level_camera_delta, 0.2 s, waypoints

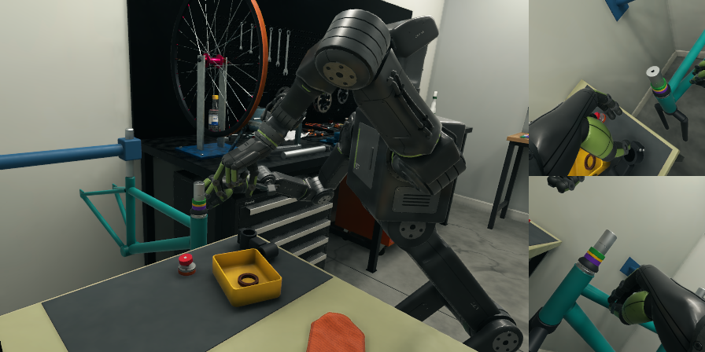R -156 397 983, -61 69 -38, -60 -72 -36, 0, tips 14 41 124, 21 51 126, 4 50 125, -12 51 122, -28 53 109. L -49 285 809, -3 100 3, 95 2 30, 44, tips 15 -17 125, 24 -76 125, 6 -77 125, -10 -40 66, -21 -39 59. Base. Camera 414, 2 28 96, 100 -6 0

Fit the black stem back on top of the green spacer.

R500500500t500502499i499497499m500499500r500500500l500501500 L519508484501481500501t500500500i500499500m500499500r500500500l500500500 B500500500
